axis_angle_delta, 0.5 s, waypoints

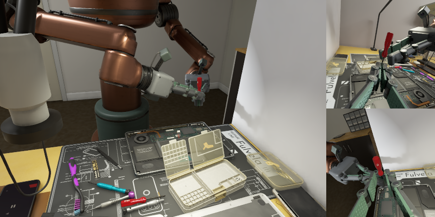R 445 -275 167, 59 71 -39, 77 -64 0, 24. L 457 -247 132, 26 -96 -5, -96 -26 -7, 1. Camera 570 -888 422, -31 84 -45, 93 36 3

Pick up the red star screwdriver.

right position: 0.5 0.8 0.8; rotation: -0.77 0.64 0.00 33.8
left position: 0.0 0.0 0.0; gripper: 0.0
